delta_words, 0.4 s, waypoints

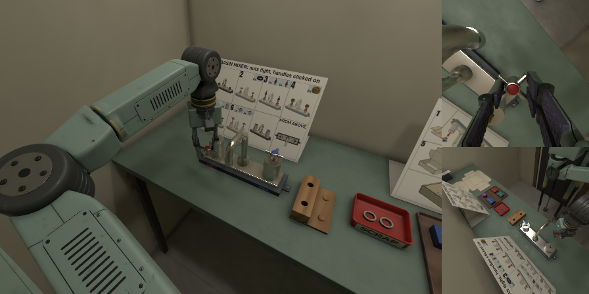R -44 400 479, 0 100 -1, -97 0 -23, 36. Base. Head 31 40. Camera 523, 0 64 77, 100 0 0

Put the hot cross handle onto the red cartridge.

R right 22 up 36 away 66 cw 1 close 14 B500500500
